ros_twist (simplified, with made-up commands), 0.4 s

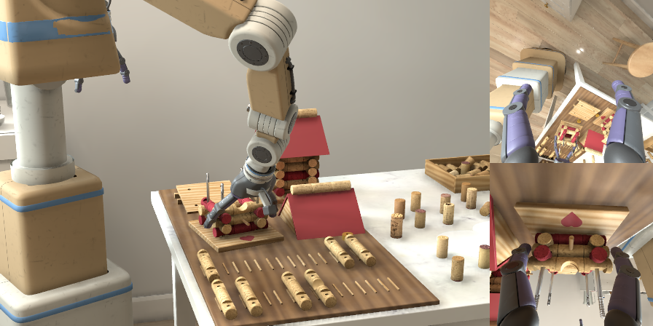R 335 -225 58, 13 56 -82, -98 22 0, 126, tips 0 -74 146, 0 73 147. L 299 301 270, 0 0 -100, 98 17 0, 126, tips 0 75 146, 0 -74 147. Base. Camera -611 -1517 658, 57 77 -29, 80 -60 -1

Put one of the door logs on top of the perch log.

right_twist: {linear: {x: -0.006, y: -0.004, z: 0.113}, angular: {x: 0.03, y: 0.09, z: -0.14}}
right_gripper: {position: 0.115}
right_thumb: {thumb_x: 0.000, thumb_y: 0.023, thumb_z: 0.006}
right_index: {index_x: 0.000, index_y: -0.033, index_z: 0.008}
left_twist: {linear: {x: 0.000, y: 0.000, z: 0.000}, angular: {x: 0.00, y: 0.00, z: 0.00}}
left_gripper: {position: 0.126}
left_thumb: {thumb_x: 0.000, thumb_y: 0.000, thumb_z: 0.000}
left_index: {index_x: 0.000, index_y: 0.000, index_z: 0.000}
cmd_vel: {linear: {x: 0.000, y: 0.000}, angular: {z: 0.000}}
